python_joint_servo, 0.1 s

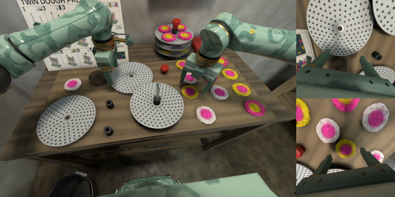R joints 101 52 -88 114 -128 109 71, 492 -230 62, 0 0 -100, -70 -71 0, 88. L joints 99 20 -79 81 123 -122 2, 588 96 80, 0 3 -100, -99 17 0, 92. Torso joints 191. Base. Head -7 56. Camera 205 -8 430, 55 -7 -83, -12 -99 0
right.servo_j([1.765, 0.912, -1.531, 1.988, -2.233, 1.906, 1.240])
right.gripper.move(0.088)
left.servo_j([1.722, 0.350, -1.384, 1.408, 2.152, -2.132, 0.035])
left.gripper.move(0.092)
torso.move(0.191)
base.move(0.000, 0.000, 0.000)
head.move(-0.121, 0.981)

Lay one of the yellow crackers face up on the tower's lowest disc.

left.servo_j([1.701, 0.407, -1.368, 1.365, 2.112, -2.081, 0.060])
